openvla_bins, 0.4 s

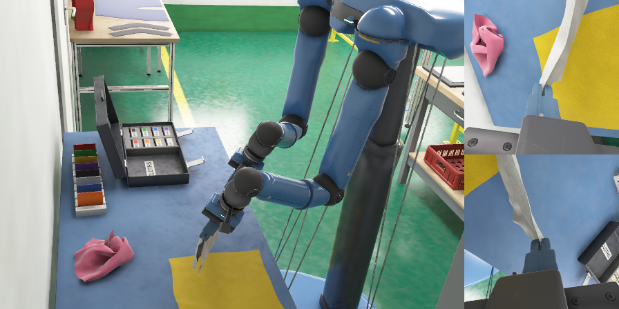R -7 96 1695, -51 71 49, -83 -56 -6, 2. L -71 215 1483, -49 66 57, 82 56 6, 2. Base. Camera 1102, 8 -86 -50

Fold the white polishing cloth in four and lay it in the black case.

128 128 128 128 128 128 10 128 128 128 128 127 130 10 128 128 128
